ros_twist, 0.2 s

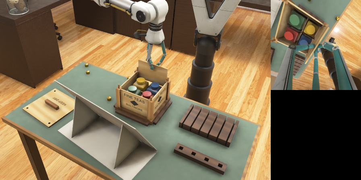R 277 -202 985, -2 -1 -100, -99 12 2, 0, tips 0 -10 198, 4 3 199, -4 3 198. Base. Camera 1285 149 1691, -71 -32 -62, -41 91 0

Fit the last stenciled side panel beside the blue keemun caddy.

twist: {linear: {x: 0.001, y: 0.001, z: -0.134}, angular: {x: 0.00, y: 0.00, z: 0.00}}
gripper: {position: 0.019}
thumb: {thumb_x: 0.000, thumb_y: 0.000, thumb_z: 0.000}
index: {index_x: 0.000, index_y: 0.000, index_z: 0.000}
middle: {middle_x: 0.000, middle_y: 0.000, middle_z: 0.000}
cmd_vel: {linear: {x: 0.000, y: 0.000}, angular: {z: 0.00}}
